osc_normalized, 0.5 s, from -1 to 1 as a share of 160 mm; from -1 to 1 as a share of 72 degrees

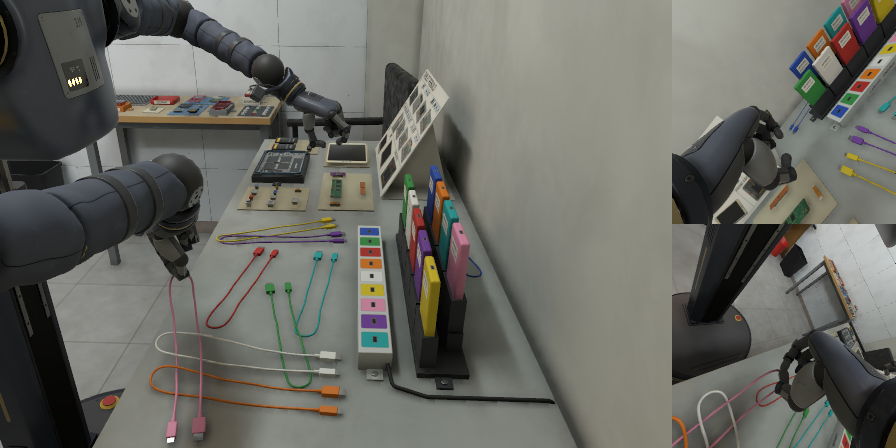R 265 -94 835, 14 11 -98, -61 79 0, 0, tips 18 38 106, 20 51 108, 6 45 63, -10 42 56, -22 42 51. L 489 339 913, 30 0 -96, -90 34 -28, 14, tips 17 -26 107, 17 -67 107, 6 -43 75, -10 -40 66, -21 -39 60. Base. Camera 536 -781 1265, -3 90 -44, 100 4 1

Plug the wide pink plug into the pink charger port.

[0.174, -0.219, 0.673, 0.000, 0.000, 0.000, 1.00, 0.006, 0.039, -0.028, 0.006, -0.032, -0.024, 0.000, 0.000, 0.000, 0.001, 0.012, -0.006, 0.000, 0.000, 0.000, 0.000, 0.000, 0.000, 0.000, 0.000, 0.000, 0.71, 0.000, 0.000, 0.000, 0.000, 0.000, 0.000, 0.000, 0.000, 0.000, 0.000, 0.000, 0.000, 0.000, 0.000, 0.000, 0.000, 0.000, 0.000]
